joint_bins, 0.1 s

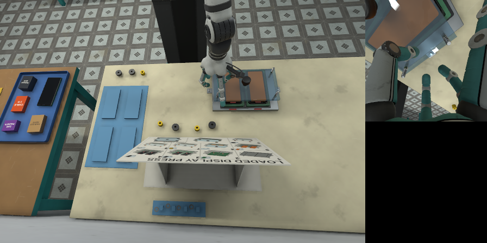R joints -22 34 120 0 26 117, 471 165 80, 0 0 -100, -10 -100 0, 50, tips 0 -33 146, 110 -36 132, 19 26 146, -19 27 146, -110 -35 132. Torso joints 780. Base. Camera 928 114 739, -39 -10 -92, -3 99 -10

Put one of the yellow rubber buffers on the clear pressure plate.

127 127 130 128 128 129 80 128 128 128 128 128 128 128 128 128 128 128 128 128 128 128 128 128 128 128
